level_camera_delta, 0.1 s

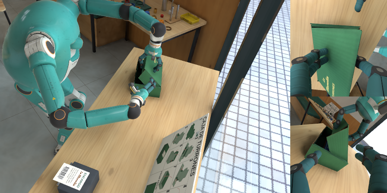R 79 828 923, 24 17 96, 75 -66 -7, 81, tips 0 -50 145, 12 48 147, -12 48 147. L 103 809 1044, -9 100 0, -99 -9 10, 54, tips 0 39 145, 12 -32 146, -12 -32 146. Base. Camera 959, 7 70 71, 100 -10 0

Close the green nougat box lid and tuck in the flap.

R500500499500500500499t500500500i500500500m500500500 L492515502500500487485t500495499i500503499m500504499 B500500500
